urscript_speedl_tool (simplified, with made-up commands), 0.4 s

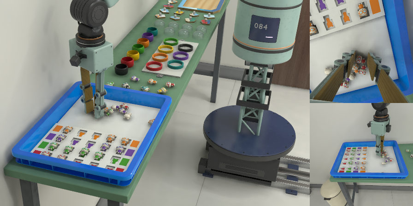R -179 810 1320, 0 100 0, -74 0 67, 37. Camera 847, 1 51 86, 100 -3 0

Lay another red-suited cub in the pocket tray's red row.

speedl(in_tool([0.000, 0.000, -0.002, 0.00, 0.00, 0.00]), a=5)
rq_move(213)
